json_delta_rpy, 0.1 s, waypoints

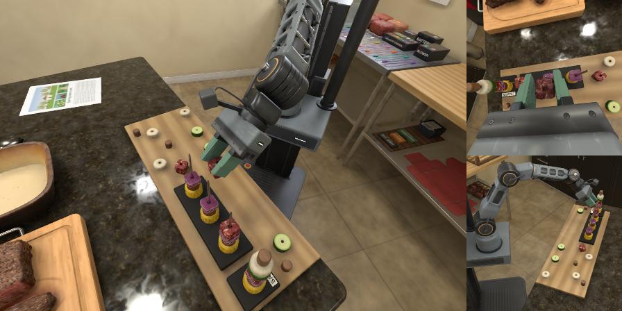R 664 8 221, 63 -35 -70, -48 -88 0, 32. Base. Camera 908 151 552, -62 -27 -74, -45 89 5

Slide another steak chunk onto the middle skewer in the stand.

{"arm": {"position": {"x": 19.2, "y": -10.2, "z": -3.2}, "rotation": {"roll": 0.0, "pitch": 0.1, "yaw": 2.5}, "grip": 0.31}}
